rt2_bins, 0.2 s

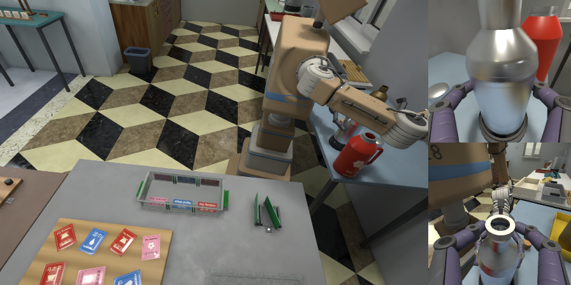R 331 -80 1022, -56 79 -26, 82 58 0, 39, tips 0 -27 146, 0 28 147. L 327 -68 899, 55 -79 -27, -82 -57 1, 79, tips 0 52 146, 0 -43 147. Base. Camera -163 -1023 1552, -13 70 -71, 97 25 6

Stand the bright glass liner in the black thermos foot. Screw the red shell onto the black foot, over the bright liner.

0 128 128 126 128 128 128 206 128 128 128 128 128 128 128 128 128 128 128 128 126 128 128 128 128 128 128 128 128 128
